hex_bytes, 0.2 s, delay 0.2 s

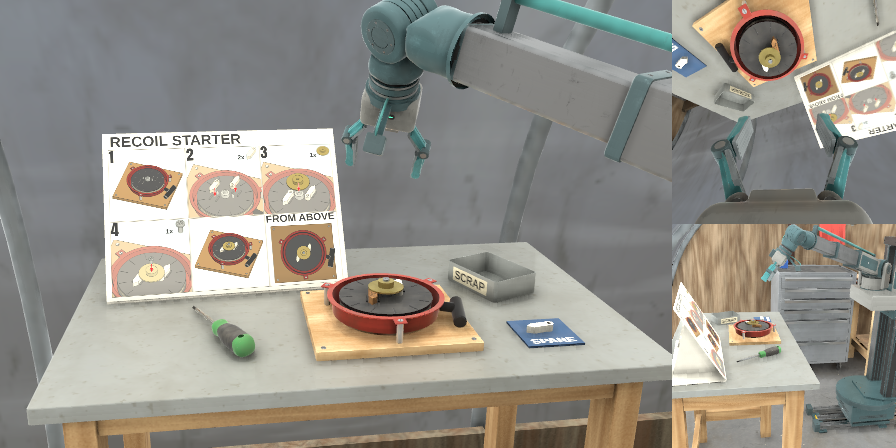R 70 206 971, -3 84 54, -97 -15 18, 80. Camera 1341, 0 29 96, 100 -1 0

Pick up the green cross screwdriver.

84D924883829703364336
